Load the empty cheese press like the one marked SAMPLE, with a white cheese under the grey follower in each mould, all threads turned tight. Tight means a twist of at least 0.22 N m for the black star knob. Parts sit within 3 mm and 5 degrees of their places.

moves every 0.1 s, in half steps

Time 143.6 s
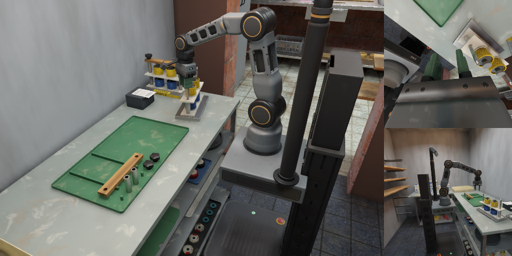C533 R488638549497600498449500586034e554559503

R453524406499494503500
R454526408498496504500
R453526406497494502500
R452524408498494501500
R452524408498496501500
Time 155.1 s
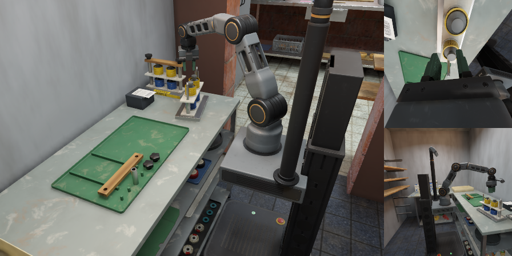C533 R492636594501600510600499507034e543569526

R463502398496500500500
R464502400
R464502400
R464506400
R464512400496500500500
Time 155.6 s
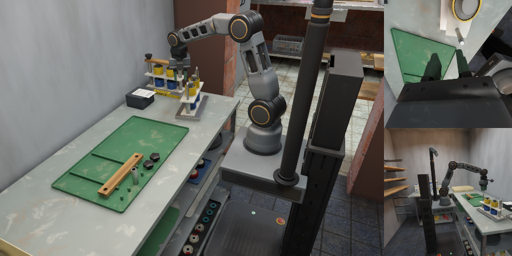C533 R482637566500600508600499508034e545563512

R463518403
R463524403
R466526404
R466526404496500500500
R463526403
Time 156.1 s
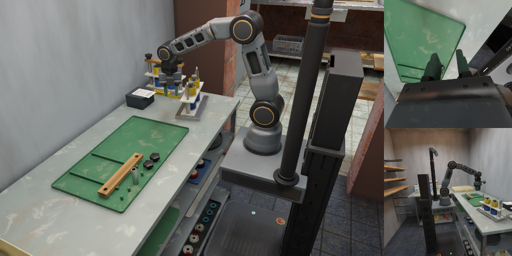C533 R473643540500600506600499507034e545562504

R463526403
R465528402
R464526405497500502500
R464526405496500500500
R463526403
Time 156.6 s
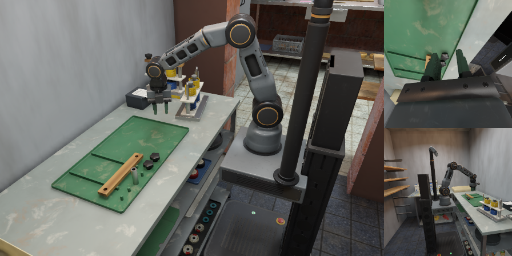C533 R463651513501600504600499507034e539563498

R463526403
R463526403497500502500
R464526405496500500500
R463526403
R463526403
